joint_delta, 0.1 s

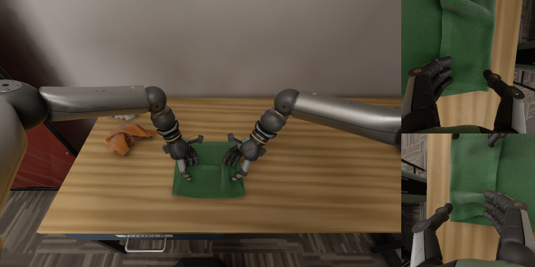R joints 81 43 -97 94 -65 24 143, 471 -118 850, -29 48 -83, 95 8 -29, 59, tips 0 -39 145, 23 38 147, 0 38 147, -23 37 147. L joints 89 26 -109 90 -60 23 156, 477 41 839, -29 -34 -89, -96 6 29, 60, tips 0 39 145, 23 -37 146, 0 -38 146, -23 -38 147. Torso joints 720. Base. Head 0 49. Camera 134 0 1443, 66 0 -75, 0 -100 0

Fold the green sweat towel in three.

R485495496489510492491501t500500500i500500500m500500500r500500500 L490496498493506493496499t500500500i500500500m500501500r500501500 E500501
